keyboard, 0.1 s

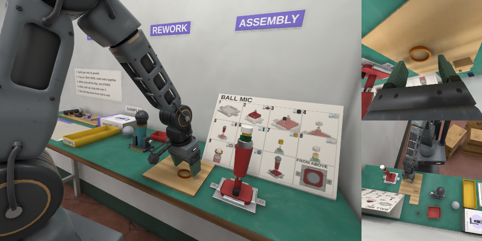R 39 279 499, 25 94 24, -70 0 71, 69. Base. Camera 319, 2 25 97, 100 -7 0

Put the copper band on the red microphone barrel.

> f4
